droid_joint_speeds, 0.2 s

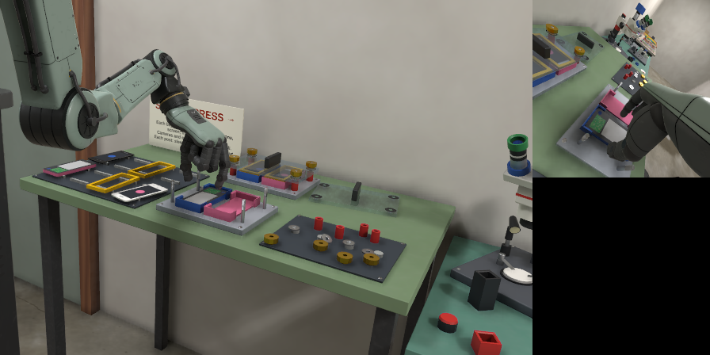R joints -4 7 97 -39 -109 90, 508 -94 65, 0 -1 -100, -13 -99 1, 40, tips 18 16 149, 20 96 150, 8 54 75, -14 52 67. Torso joints 736. Camera -491 -542 431, 91 27 -31, 31 -95 8

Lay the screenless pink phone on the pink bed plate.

[-0.11, -0.13, 0.42, -0.03, 0.09, -0.57, 0.64, 0.005, 0.005, 0.000, 0.000, 0.000, 0.000, 0.000, -0.008, 0.038, 0.000, -0.010, 0.030, 0.000]
